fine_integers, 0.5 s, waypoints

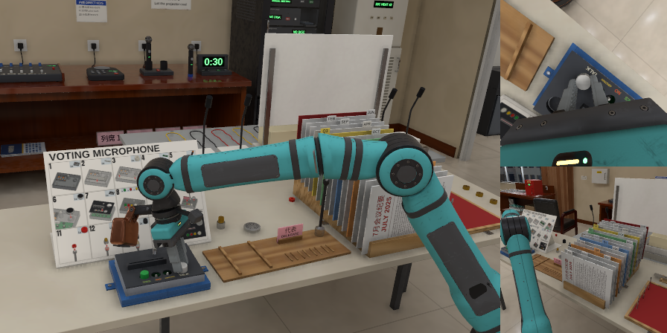R 171 832 61, -9 -24 -97, -93 36 0, 26. Base. Camera -878 801 737, 92 -11 -37, -9 -99 7
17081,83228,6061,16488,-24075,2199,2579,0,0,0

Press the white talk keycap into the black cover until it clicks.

17129,83272,5925,16484,-24075,2204,1593,-9,15,-2
